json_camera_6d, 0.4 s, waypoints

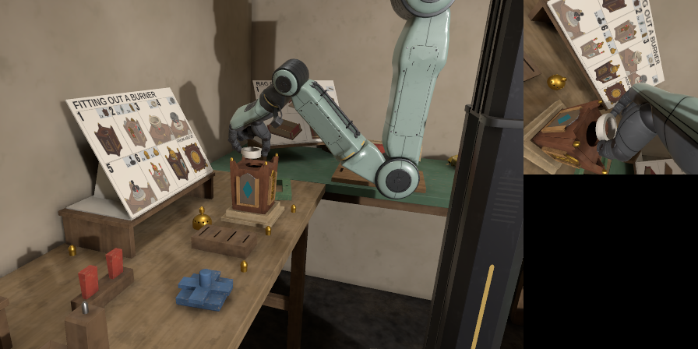R -29 -71 1069, 12 69 72, -95 -14 28, 35, tips 20 20 148, 20 92 150, 8 54 76, -14 52 68. Base. Camera 455, 2 -95 -30
{"arm": {"position": [-0.029, -0.071, 1.069], "rotation": [-0.295, 0.712, -0.637, -0.949, -0.138, 0.285], "gripper": 0.035, "thumb": [0.020, 0.020, 0.148], "index": [0.020, 0.092, 0.150], "middle": [0.008, 0.054, 0.076], "ring": [-0.014, 0.052, 0.068]}, "base": [0.000, 0.000, 0.000]}

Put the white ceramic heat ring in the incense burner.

{"arm": {"position": [-0.025, -0.063, 1.076], "rotation": [-0.302, 0.711, -0.635, -0.946, -0.140, 0.293], "gripper": 0.020, "thumb": [0.020, 0.036, 0.146], "index": [0.022, 0.076, 0.147], "middle": [0.008, 0.054, 0.076], "ring": [-0.014, 0.052, 0.068]}, "base": [0.000, 0.000, 0.000]}
